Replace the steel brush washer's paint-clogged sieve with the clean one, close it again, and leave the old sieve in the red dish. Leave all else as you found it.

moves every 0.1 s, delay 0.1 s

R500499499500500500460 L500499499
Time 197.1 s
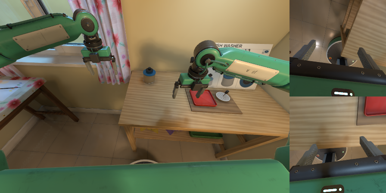C549 R551594329500600500600500503110e637553299 L446577354500600501600500504110e370536301

R497499504500500500460
R492498512500500500460
R485498524500500500464
R479497535
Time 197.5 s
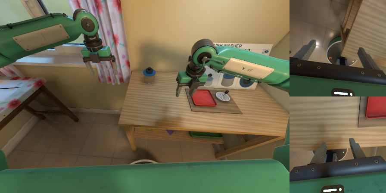C549 R549593333500600500600500503049e635553301 L446576354500600501600500504110e370536302

R475497541
R473496544
R472496544e465494527 L505501498
R473496544e464494525 L514503497
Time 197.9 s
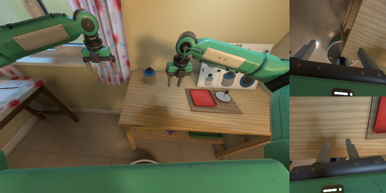C549 R537592353500600499600500503042e620552315 L447577354500600501600500504110e371536302

R473495545 L526506496
R474496546 L538510496
R474496546 L545513496
R473496545502499500500 L548513495e533500523
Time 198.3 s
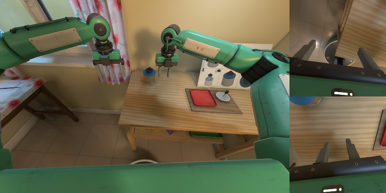C549 R526590373500600499600500503042e603550325 L462581352500600500600500504110e380536309

R472496545 L550512494e535499522
R473496545 L550513494e538502522
R474497543 L548513495e538504520
R475499542 L545513495e538505518
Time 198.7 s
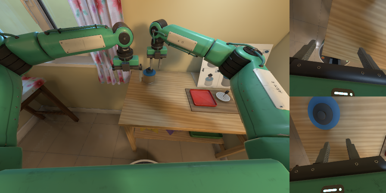C549 R515589390500600499600500504042e588549330 L480586351500600500600500504110e392536316

R480502534 L537510496e532504514
R487504522 L526506496
R493504512 L515503497
L506501498
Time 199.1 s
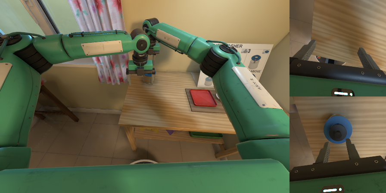C549 R508591402500600499600500504042e569548333 L494591349500600500600500504110e405537322

hold
hold
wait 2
L500498499
R500498498 L500498498
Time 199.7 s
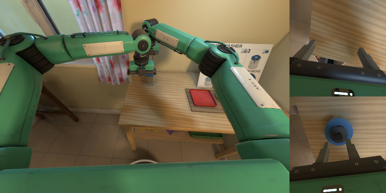C549 R507591403500600500600500504042e568549333 L495591350500600500600500504110e406537322

hold
hold
hold
R502505500
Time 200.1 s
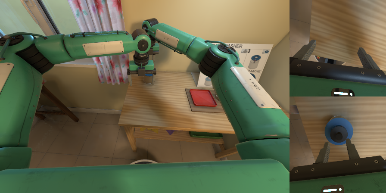C549 R507591403500600500600500504042e568549333 L495590349500600500600500504110e406537322

R503512501
R503518501
R502519500
R501515499
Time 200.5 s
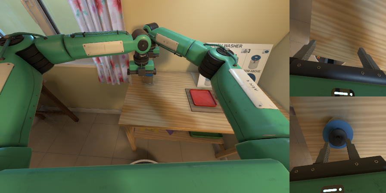C549 R508598404500600500600500504042e569552334 L495591349500600500600500504110e406537322

R501511498
R500505498
hold
hold
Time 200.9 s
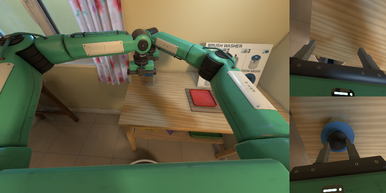C549 R508601404500600500600500504042e569554334 L495590349500600500600500504110e406537322

R500499499500500500460
R500499499500500500460
R500499499500500500460
hold
hold
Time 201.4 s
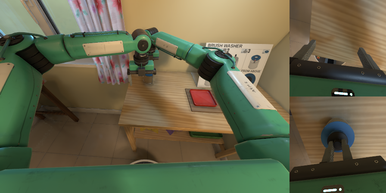C549 R508601404500600500600500504020e569554334 L495590349500600500600500504110e406537322

hold
R501493499
R501484499
R509478499 L501499504500500500468
R525478499 L504500514
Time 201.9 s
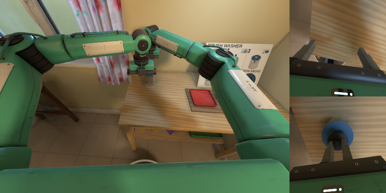C549 R510596404500600500600500504020e570551333 L495590350500600500600500504095e407537322

R540485500 L508502528
R549494501 L512503541
R552504501 L513502550e533506509
R552510501499500500500 L513502553e538507509
